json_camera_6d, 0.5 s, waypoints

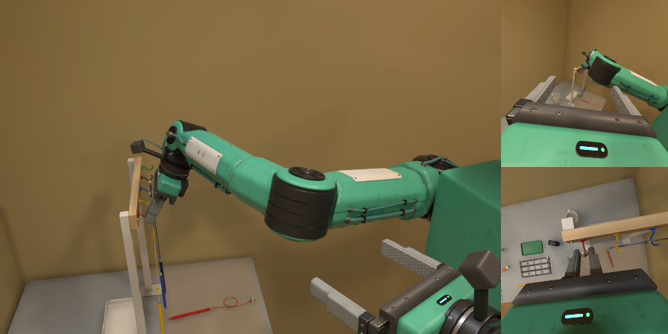R -231 112 1072, -46 82 33, -17 -45 88, 16. L 125 119 538, -60 -30 74, 80 -27 53, 110. Camera 1895, 0 -89 -46
{"right": {"position": [-0.231, 0.112, 1.072], "rotation": [-0.872, -0.347, -0.344, -0.169, -0.447, 0.879], "gripper": 0.016}, "left": {"position": [0.125, 0.119, 0.538], "rotation": [-0.039, -0.914, -0.404, 0.801, -0.270, 0.535], "gripper": 0.110}}

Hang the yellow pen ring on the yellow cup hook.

{"right": {"position": [-0.226, 0.100, 1.067], "rotation": [-0.930, -0.223, -0.291, -0.167, -0.448, 0.878], "gripper": 0.010}, "left": {"position": [0.125, 0.119, 0.538], "rotation": [-0.038, -0.914, -0.403, 0.801, -0.269, 0.535], "gripper": 0.110}}
